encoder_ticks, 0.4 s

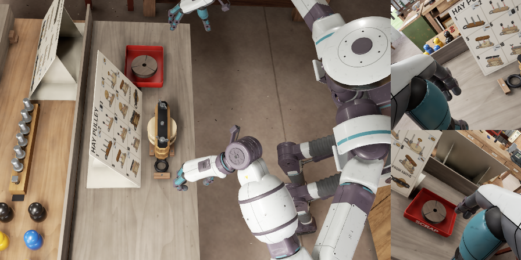R joints 110 77 -51 125 -107 88 -132, 646 -376 228, 0 0 -100, 100 -7 0, 118, tips 21 -11 153, 33 127 155, 9 127 154. L joints 107 64 -49 129 65 -98 60, 649 278 206, 0 0 -100, -99 -11 0, 50, tips 21 -23 153, 33 -93 155, 9 -93 154. Torso joints 287. Base. Camera 779 853 1507, -9 -51 -86, -100 4 8
3303,2922,1472,3465,828,3048,544,118,21,-11,153,33,127,155,9,127,154,3269,2780,1494,3518,2787,932,2734,50,21,-23,153,33,-93,155,9,-93,154,287,0,0,2048

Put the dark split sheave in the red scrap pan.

done
